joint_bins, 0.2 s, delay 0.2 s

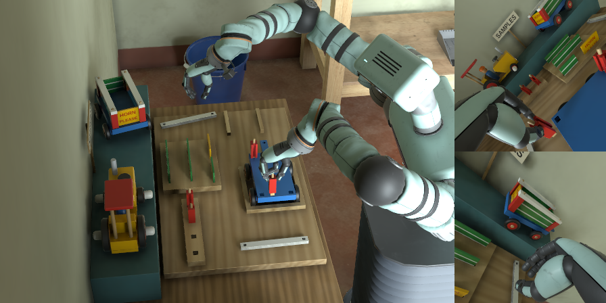R joints 119 74 -73 96 -138 105 -148, 648 -247 159, 0 0 -100, 96 -29 0, 14, tips 13 26 104, 18 53 105, 3 53 105. L joints 155 59 -102 124 115 -87 124, 488 53 140, 1 0 -100, -100 -4 -1, 3, tips 13 -29 104, 13 -51 105, 6 -38 53. Torso joints 87. Base. Camera 678 1306 1339, -5 -75 -66, -100 7 0

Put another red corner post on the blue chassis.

128 128 128 128 128 128 128 46 128 128 128 128 128 128 128 128 128 133 123 129 134 131 128 139 0 128 128 128 128 128 128 128 128 128 128 128 128 128
